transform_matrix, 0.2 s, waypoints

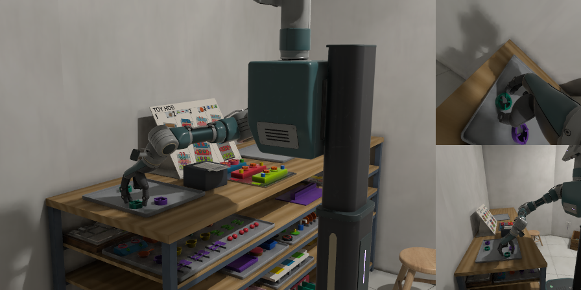R 546 69 26, -1 -1 -100, 100 5 -1, 51, tips 15 14 124, 24 80 126, 6 79 125, -10 40 66, -21 39 60. Base. Camera -500 1061 484, 58 -79 -20, -80 -59 0
matrix: -0.052 0.999 -0.011 0.546 0.999 0.052 -0.006 0.069 -0.005 -0.011 -1.000 0.026; gripper: 0.051; thumb: 0.015 0.014 0.124; index: 0.024 0.080 0.126; middle: 0.006 0.079 0.125; ring: -0.010 0.040 0.066; little: -0.021 0.039 0.060
base: 0.000 0.000 0.000

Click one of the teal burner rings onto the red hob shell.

matrix: -0.051 0.999 -0.009 0.546 0.999 0.051 -0.006 0.069 -0.005 -0.009 -1.000 0.023; little: -0.021 0.039 0.059
